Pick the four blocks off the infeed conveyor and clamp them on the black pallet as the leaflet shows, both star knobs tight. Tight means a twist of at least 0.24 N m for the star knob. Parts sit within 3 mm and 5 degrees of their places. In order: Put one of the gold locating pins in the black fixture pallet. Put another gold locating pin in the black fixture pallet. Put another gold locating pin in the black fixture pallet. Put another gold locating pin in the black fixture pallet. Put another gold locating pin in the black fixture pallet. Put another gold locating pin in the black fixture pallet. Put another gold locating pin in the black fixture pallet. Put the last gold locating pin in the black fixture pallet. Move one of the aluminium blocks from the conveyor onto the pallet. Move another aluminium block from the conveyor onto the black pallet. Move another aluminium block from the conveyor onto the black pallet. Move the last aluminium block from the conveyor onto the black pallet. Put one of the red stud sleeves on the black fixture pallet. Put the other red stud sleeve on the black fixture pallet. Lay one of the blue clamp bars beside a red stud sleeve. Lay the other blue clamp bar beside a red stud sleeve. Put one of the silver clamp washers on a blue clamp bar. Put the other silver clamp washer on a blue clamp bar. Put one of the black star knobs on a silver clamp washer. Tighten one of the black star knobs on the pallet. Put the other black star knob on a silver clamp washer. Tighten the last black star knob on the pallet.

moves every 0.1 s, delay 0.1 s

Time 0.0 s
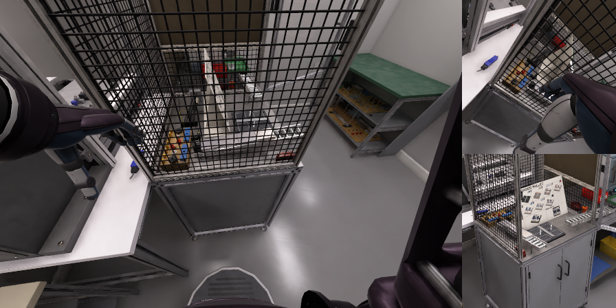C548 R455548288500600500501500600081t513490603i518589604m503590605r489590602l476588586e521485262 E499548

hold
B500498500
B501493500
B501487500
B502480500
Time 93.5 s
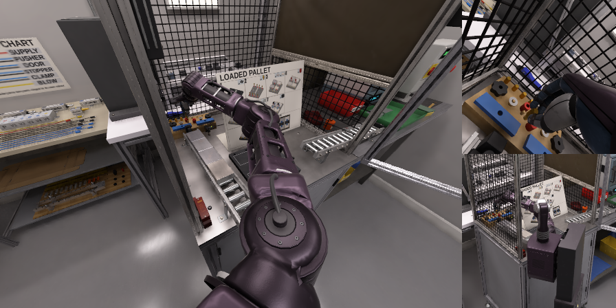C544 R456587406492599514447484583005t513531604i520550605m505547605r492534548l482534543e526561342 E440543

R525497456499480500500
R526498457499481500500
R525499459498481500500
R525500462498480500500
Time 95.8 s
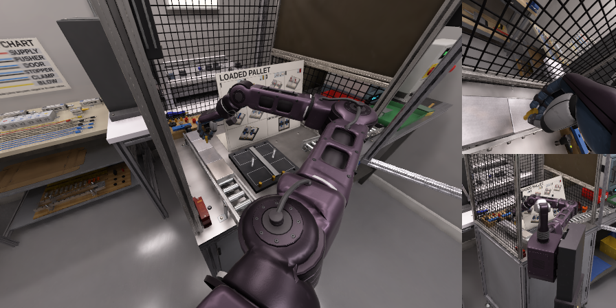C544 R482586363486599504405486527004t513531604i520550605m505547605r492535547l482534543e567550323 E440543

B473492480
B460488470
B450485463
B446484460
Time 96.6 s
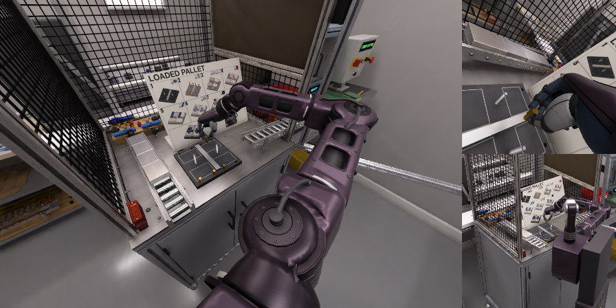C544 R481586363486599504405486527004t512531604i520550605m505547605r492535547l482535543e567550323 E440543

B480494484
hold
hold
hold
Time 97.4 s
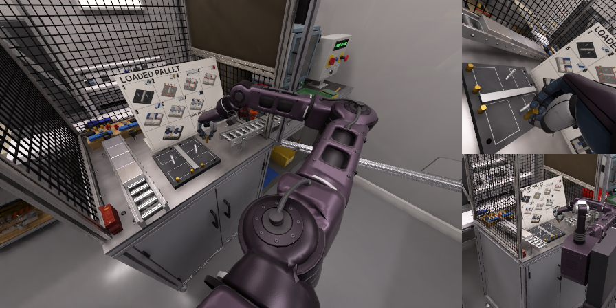C544 R482586363486599504405486527004t511532604i520550605m505547605r492535547l482535542e567550323 E440543

R501501497500496501500
R505503493500492502500
R509505491501489503500t502508497i499494498r499501499
R510507489501486504500
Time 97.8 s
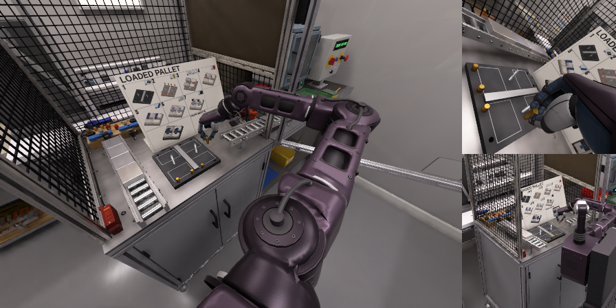C544 R483587361484599503403484519004t511532604i520550605m505547605r492535547l482535542e569550321 E440543

R509513490500487504500
R507519492500489503500
R503522495500493502500
R501523497
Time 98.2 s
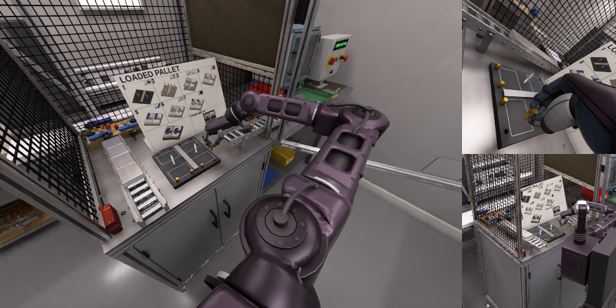C544 R486592358479598501402479503004t512531604i520550605m505547605r491536547l482535542e571552319 E440543

R500521498
R499518499
R499510499
hold
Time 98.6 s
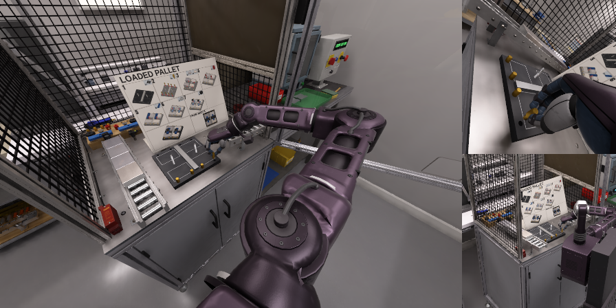C544 R487602357478598500402478500004t512531604i520550605m505547605r491536547l482535542e571553320 E440543

R499500499
hold
hold
R501500500501500499500
R502500500501500498500
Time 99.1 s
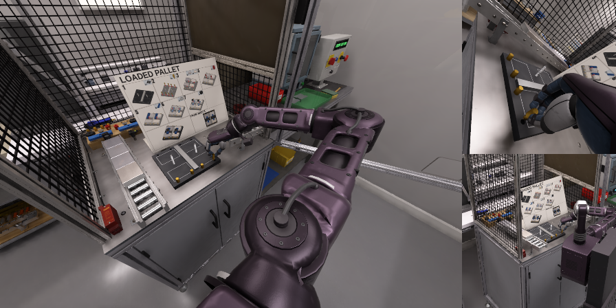C544 R487602357478598500402478501004t512531604i520550605m505547605r491536547l482535542e571553320 E440543

R501501500
hold
R499501499
hold
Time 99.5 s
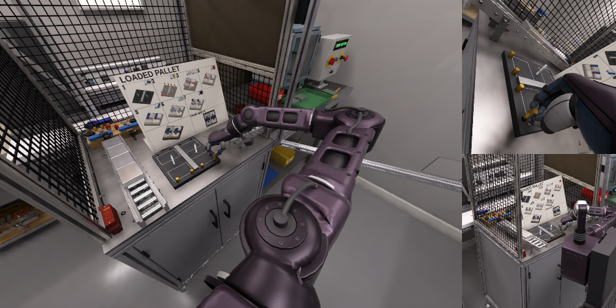C544 R488603357480598501402480500004t512531604i520550605m505547605r491536547l482535542e571553320 E440543

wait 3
R500500500
hold
R500501499
R499502499
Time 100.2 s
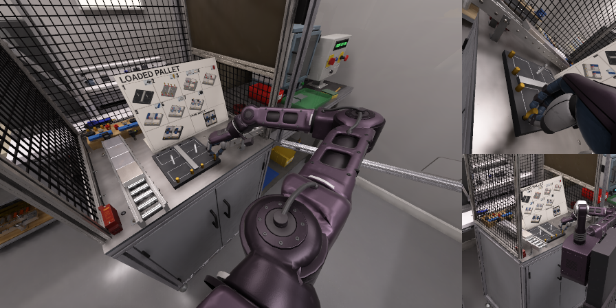C544 R488603357480598501402480500004t512531604i520550605m505547605r491536547l482535542e571553320 E440543

R499502499
R499502499
R499503499
R499504500
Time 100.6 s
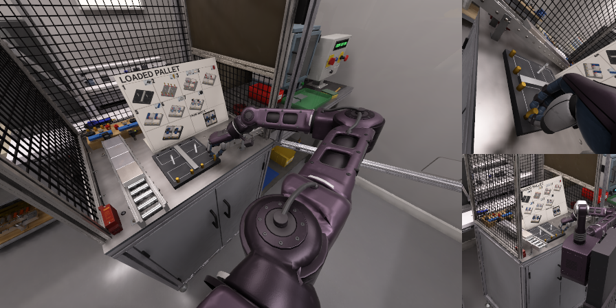C544 R488604357480598501402480500004t512532604i520550605m505547605r491536547l482535542e571553320 E440543

R499504500
R499503499
R500503499
R500502499
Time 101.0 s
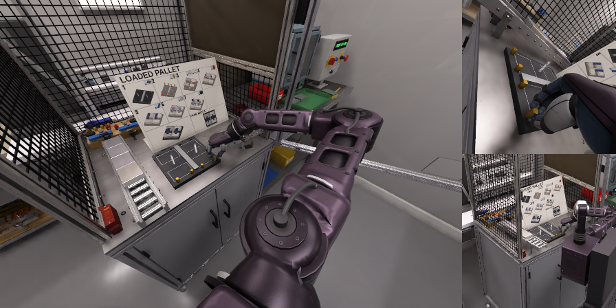C544 R488606357480598501402480500004t512532604i520550605m505547605r491536547l482535542e571553320 E440543

hold
hold
Rt501504499i499497499m500499500
Rt500501500i500499500m500499500
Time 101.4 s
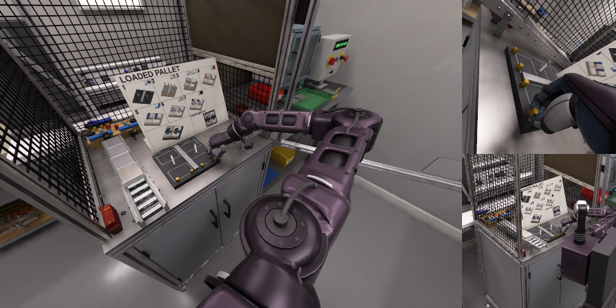C544 R488606357480598501402480500004t512532604i520550605m505547605r491536547l482535542e571553320 E440543

Rt500498500i500502500m500502500
Rt500496500i500504500m500504500
Rt500493500i500506500m500508500r500500501l500500501
Ri500506500m500508500r501497503l501498504
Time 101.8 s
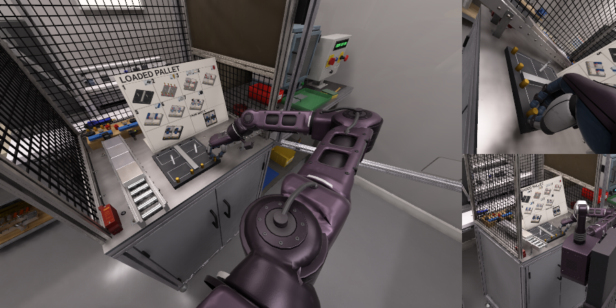C544 R488606357480598501402480500010t512529604i520553605m505550605r491536547l482535542e571553320 E440543

Ri500502500m500505500r500499504l500499503
Rr500499503l501498505
Rr500500505
Rl501499503
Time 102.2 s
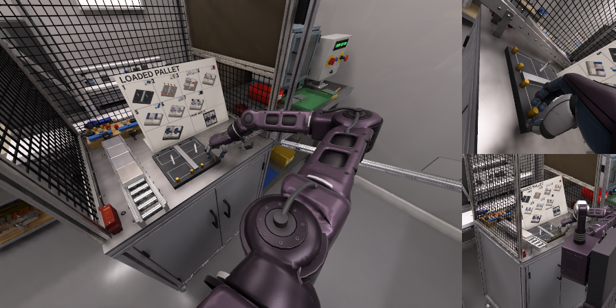C544 R488606357480598501402480500020t512524604i520556605m505556605r491535550l482534546e571553320 E440543

Rr500500504
R499499499r500500502l500500501
R499491499l500500501
R498479499
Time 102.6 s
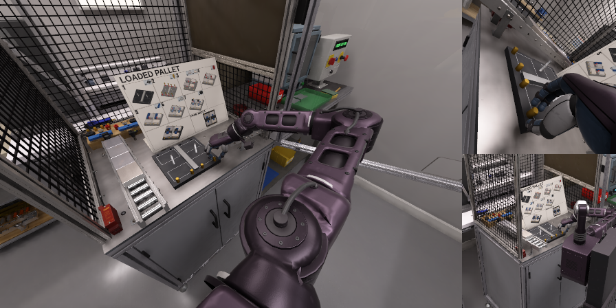C544 R488606357480598501402480500020t512523604i520556605m505556605r492534555l482533549e571553320 E440543

R495469502500502499500
R489464506500506498500
R483467512500511497500
R479476517499514497500
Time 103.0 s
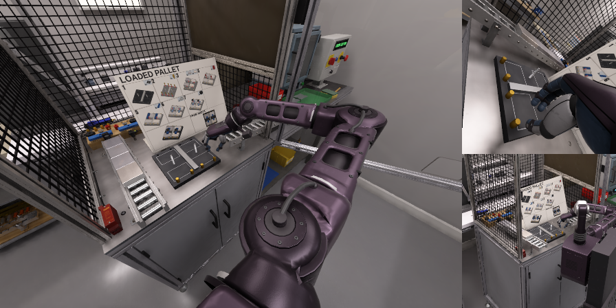C544 R486594359481598502402481505020t512523604i520556605m505556605r492534555l482533550e570551321 E440543

R480484517499514497500
R485490512500511497500
R491494507500507498500
R496497502
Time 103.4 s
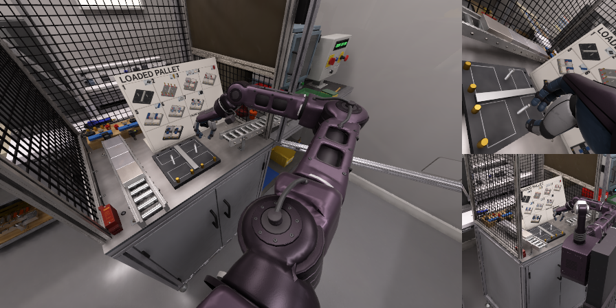C544 R479587366487599503404486523020t512523604i520556605m505556605r492534555l482533550e564551326 E440543

hold
R499499499
hold
B503501502
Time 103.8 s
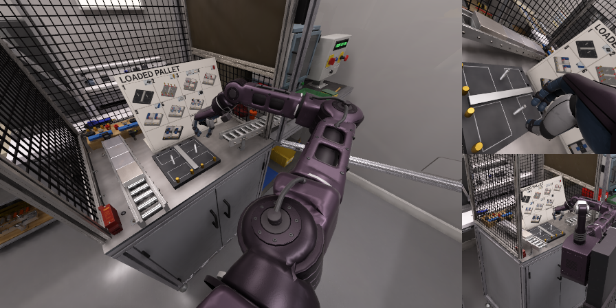C544 R478586367487599503404487526020t512523604i520556605m505556605r492534555l482533550e563551327 E440543

B513504510
B527509521
B540513530
B549516536
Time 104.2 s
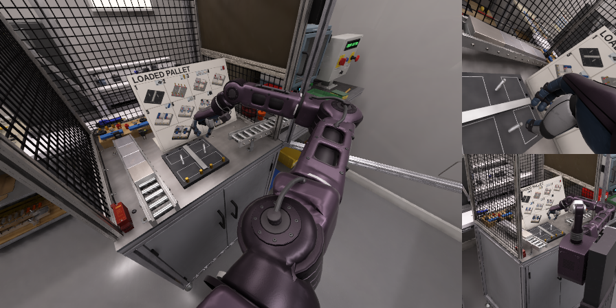C544 R477586367487599504404486526020t512523604i520556605m505556605r492534555l482533550e561551328 E440543

B554519541
B553519541
B551518540
B544515534
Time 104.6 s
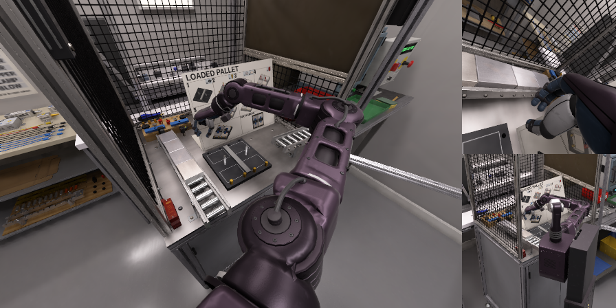C544 R478586367487599504404487526020t512523604i520556605m505556605r492534555l482533550e563551327 E440543

B533511525
B520507516
R504498498501500501500
hold
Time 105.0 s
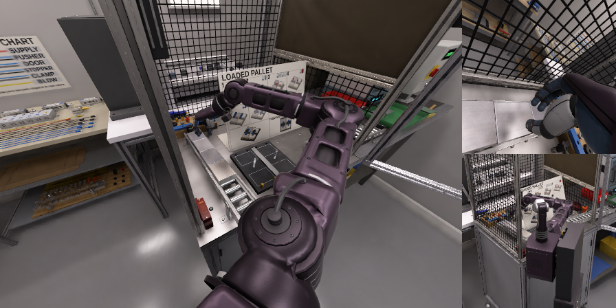C544 R479586367487599503404487526020t512523604i520556605m505556605r492534555l482533550e565551326 E440543

R502499498
hold
hold
hold
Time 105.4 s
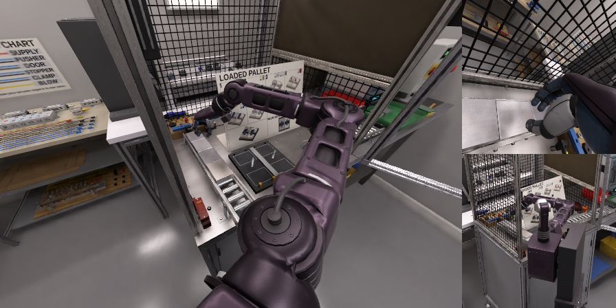C544 R478586367487599504404486526020t512523604i520556605m505556605r492534555l482533550e563551327 E440543

hold
R495499506500505500500
R489499514500510500500
R484500520500514500500
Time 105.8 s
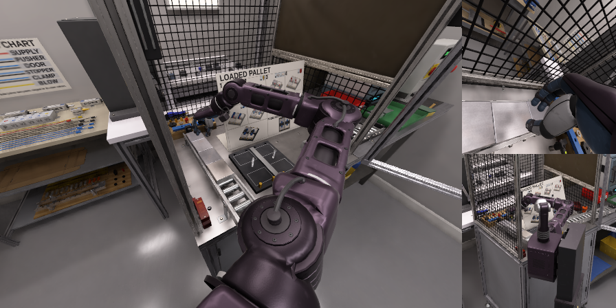C544 R476586369487599505406486531020t512523604i520556605m505556605r492534555l482533550e562551328 E440543

R481500524500517500500
R480500527500518500500
R480499528501519500500
R479500529501519500500
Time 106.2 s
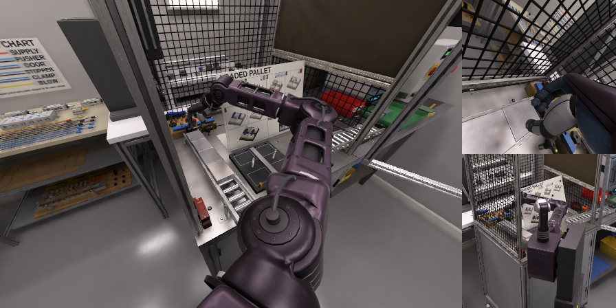C544 R469586380488599507416487553020t512523604i520556605m505556605r492534555l482533550e554554333 E440543

R478499532501519500500
R477500536501519500500
R476501539501519500500
R475504541502518501500
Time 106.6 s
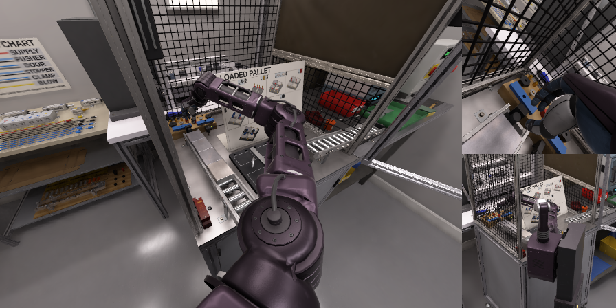C544 R459586398491599510437487577020t512523604i520556605m505556605r492534555l482533550e534561341 E440543

R474507542504516502500
R474511542507513503500
R475515538508510504500e455505499
R481514528508506504500e466504498
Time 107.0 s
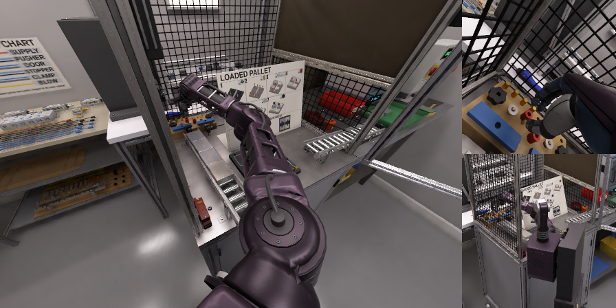C544 R449591417489598518454479586020t512523604i520556605m505556605r492534555l482533550e513564342 E440543

R487511519507503503500e476504497
R494506510
hold
hold
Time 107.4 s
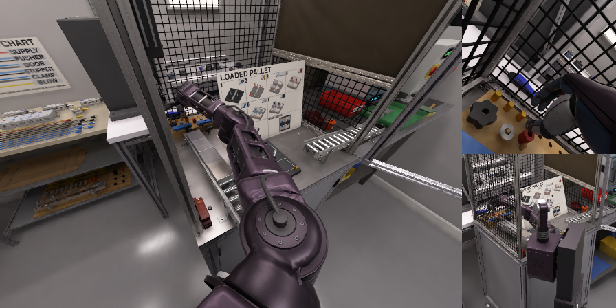C544 R445594422488596524457473586020t512523604i520556605m505556605r492534555l482533550e506564342 E440543

R501499498501501500500
hold
R500499499
hold
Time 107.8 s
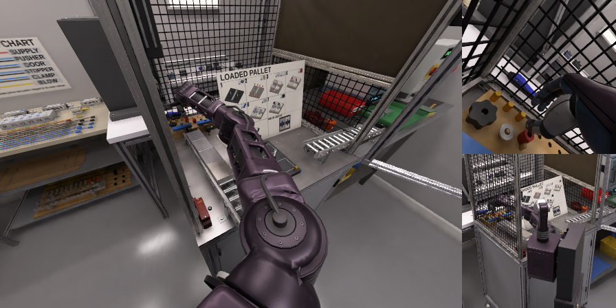C544 R445594422488596525458473586020t512523604i520556605m505556605r492534555l482533550e506564342 E440543

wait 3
R501498498
hold
R501498498
R501499498
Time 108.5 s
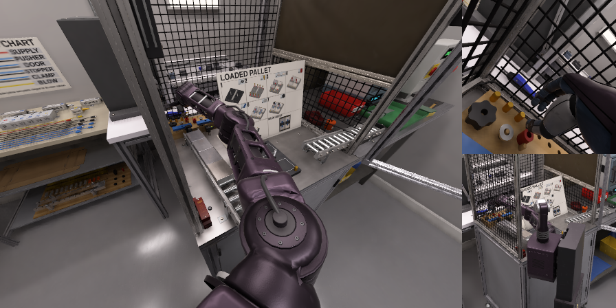C544 R445594422488596525457473586020t512523604i520556605m505556605r492534555l482533550e506564342 E440543

hold
hold
R496504500
R493509502
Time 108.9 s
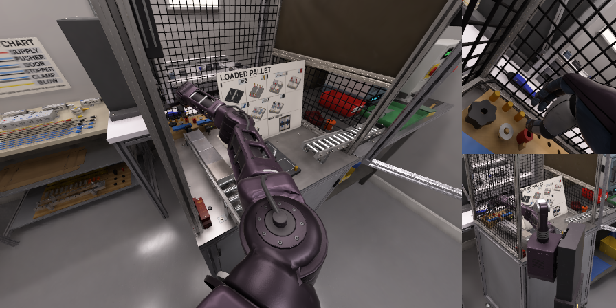C544 R445594422488596525457473586020t512523604i520556605m505556605r492534555l482533550e507564342 E440543

R494511501
R497510500
R500509499
R500508499
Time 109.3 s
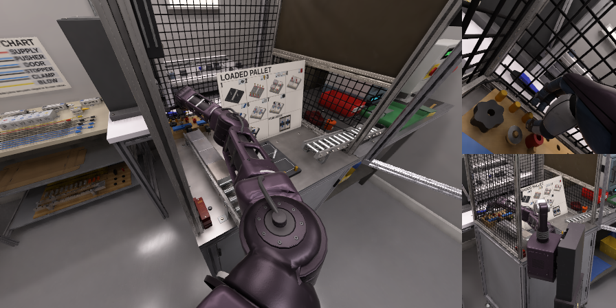C544 R443599423488596524457473586020t512523604i520556605m505556605r492534555l482533550e502566341 E440543

hold
R500501498
hold
hold
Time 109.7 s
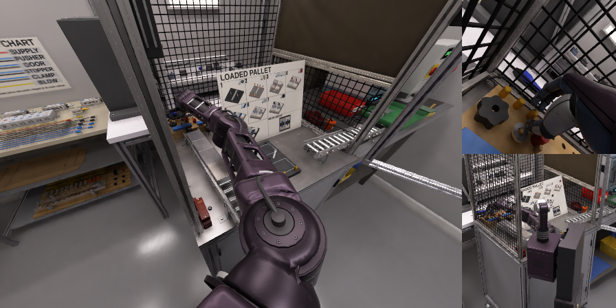C544 R443601424488596525457473586020t512523604i520556605m505556605r492534555l482533550e502567341 E440543

Rt500504500i500496500m500495500
hold
Rt500504500i500496500m500495500
Rt500504500i499496500m500495500
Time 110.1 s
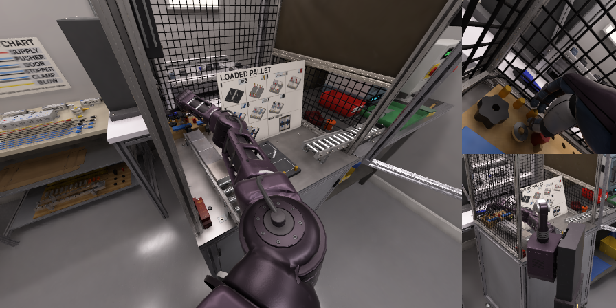C544 R443601424488596525457473586013t512527604i520553605m505552605r492534555l482533550e502567341 E440543

Rt500504500i500496500m500495500
Rt500504500i500496500m500495500
Rt500499500i500495500m500499500
Rt501504499i499499500m500498499
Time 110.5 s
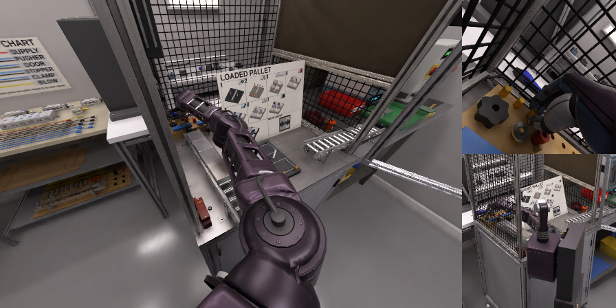C544 R443601424488596525457473586007t512529605i521549606m506547606r492534555l482533550e502567341 E440543

Rt501509497i499498499m499497498r500500498l500500498
Rl501500498
Rt501507498i499497499m500497499r500500497
Ri499495498l501500498
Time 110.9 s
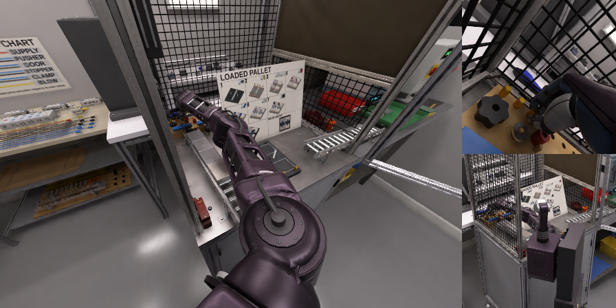C544 R443601424488596525457473586005t513531604i520550606m505547605r492534554l482533548e502567341 E440543

Rr500500498
Rr500500498l500500498
hold
R500496498
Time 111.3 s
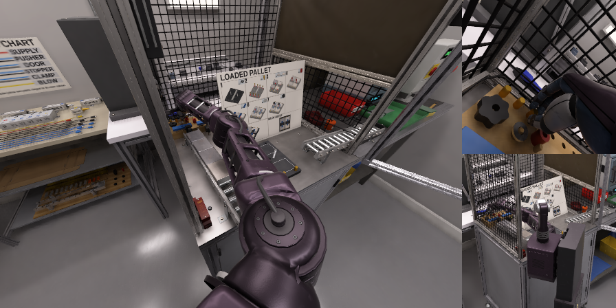C544 R443601424488596525457473586005t513530604i520549605m505546605r492534551l483533546e502567341 E440543

R500486497t500506498i499496499r500501498l500501499
R502476494499499500500
R511473484496498498500
R521474472494497496500
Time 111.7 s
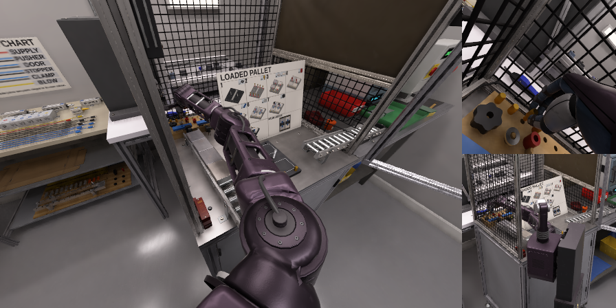C544 R444595422488597523456474586005t512530604i520549605m505546605r492535550l482534545e503565341 E440543

R528479464493494496500t500507498l500501500
R530484459493491496500t500508498r500501499l500501499
R528490457495487497500t501509497i499495498m500497498
R527494456497483498500r500501498l500501499
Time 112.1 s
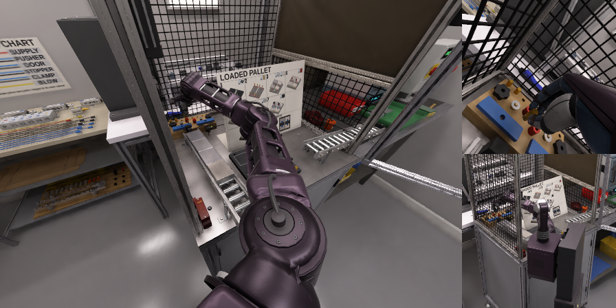C544 R455587406492599514447484583004t512531604i520549605m505546605r492535549l482535544e522562342 E440543

R525497458498482499500
R524498459499481500500m499497499l500500499
R523499463499481500500
R523499466499481500500
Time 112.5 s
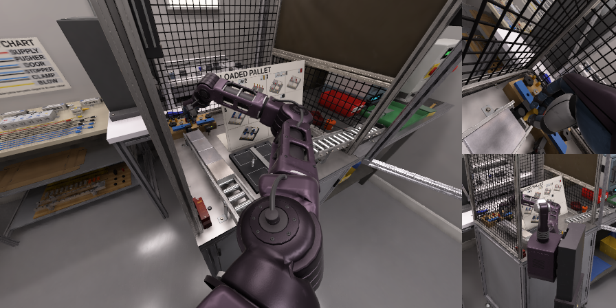C544 R465585388489599511426485566004t512531604i520549605m505546605r492536547l482535543e543559338 E440543

R522499468499482500500
R523500470499482500500
R526500471499481500500
R531500472499482500500e530490479
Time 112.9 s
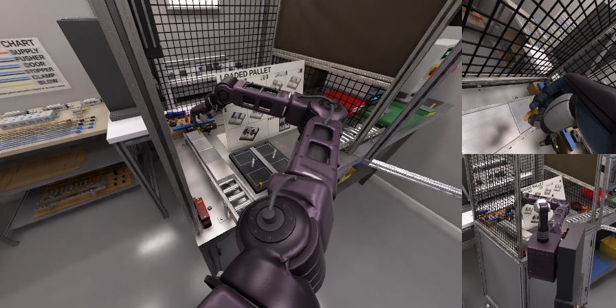C544 R474586375487599507411486543004t512531604i520549605m505546605r492536547l482535543e557552331 E440543

R539500477499486500500
R546501482499491500500
R550502488
R551502496
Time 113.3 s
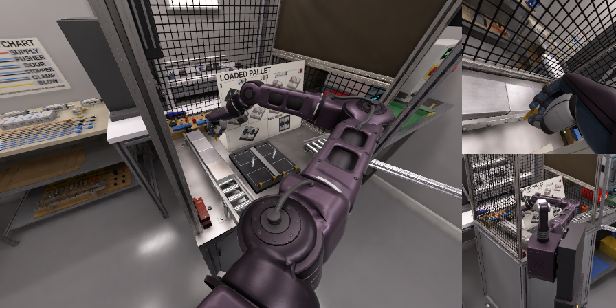C544 R492586365486599505405486527004t512531604i520549605m505546605r492536547l482535543e571547319 E440543

R551502505500501501500
R550502512500503502500
R548503518500504502500t500506498m500498499
R547503522501505502500t500505499
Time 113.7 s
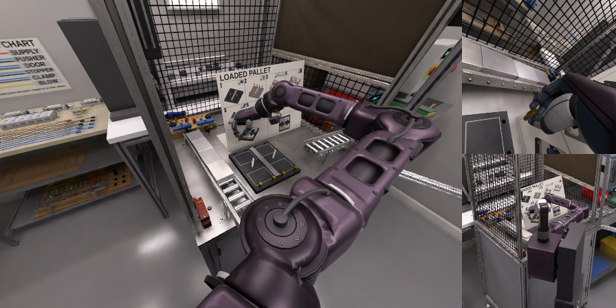C544 R517587369483598505406482531004t512531604i520549605m505546605r492536547l482535543e582549306 E440543

R545503524501505502500m501499500r499500501l500500501
R544504524501505501500
R540508521501504501500t501508498
R533513518500504501500m500497499
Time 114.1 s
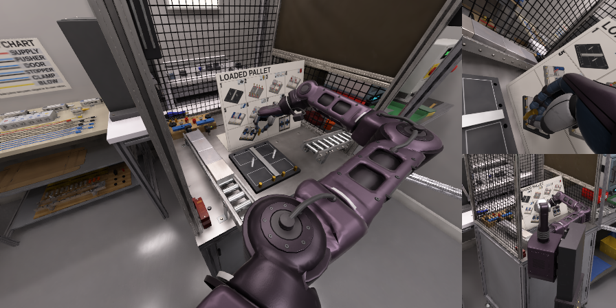C544 R535589377481598508409479536005t512530604i520549605m506547605r491536548l481535544e583552304 E440543

R519520511t501509497r500500499
R507525504l501500499
R501524501
R499520500501501500500i499495498l500500499
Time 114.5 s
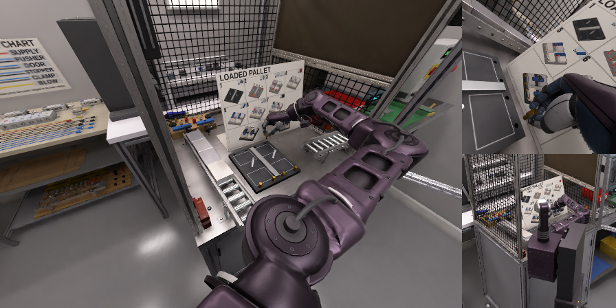C544 R543599381480598508410478539004t512531604i520549605m506546605r491536547l482535543e582558306 E440543

R498511500
hold
hold
hold
hold
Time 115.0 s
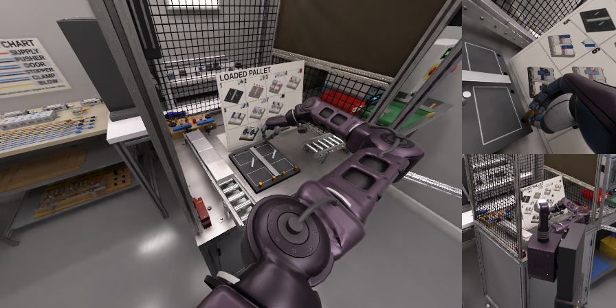C544 R543602382480598509411478539004t512531604i520549605m506546605r491536547l481535543e582559306 E440543

R498500500
R497500500
hold
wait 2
R500499499500500498500
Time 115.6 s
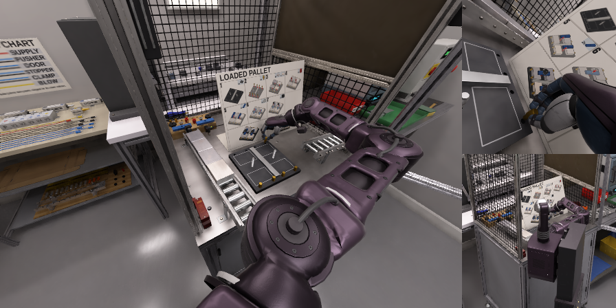C544 R542602382480598509411478539004t512531604i520549605m506546605r491536547l481535543e582559306 E440543

R500499499499500496500
R500500500
R499501500
hold
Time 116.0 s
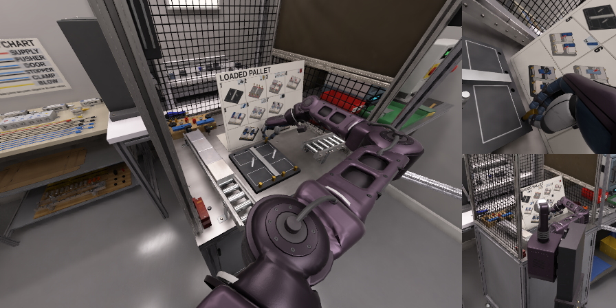C544 R543603382483598508410481539004t512531604i520549605m506546605r491536547l481535543e582558306 E440543

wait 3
R499500499
R499501499
R499501499
R499502499
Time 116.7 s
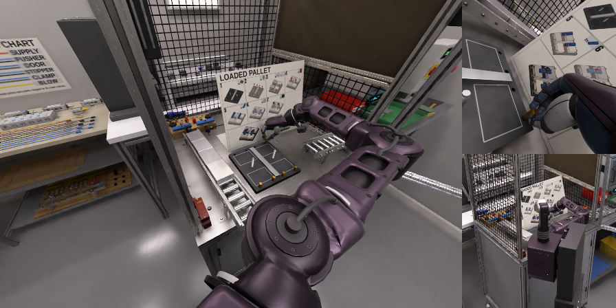C544 R543603382483598508410481539004t512531604i520549605m506546605r491536547l481535543e582558306 E440543

R499502499t502508497m499496498
R499502499
R499503499
R498503499
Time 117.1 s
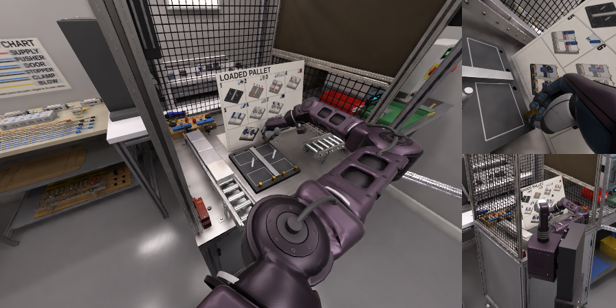C544 R543604382483598508410481539004t512531604i520549605m505546605r491536547l481535543e582559306 E440543

R498503500t501506498i499496499m500499499
R499503500r500500501l501500501
R499503499
R499502499
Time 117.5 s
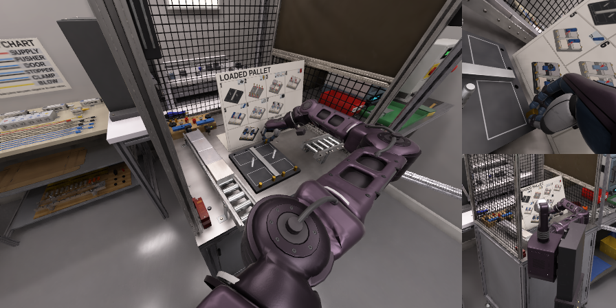C544 R543606382483598508410481539004t512531604i520549605m505546605r491536548l482535543e582560306 E440543

hold
hold
Rt501504499i499496499m500499500l500500501
Rt500501500i500499500l500500501
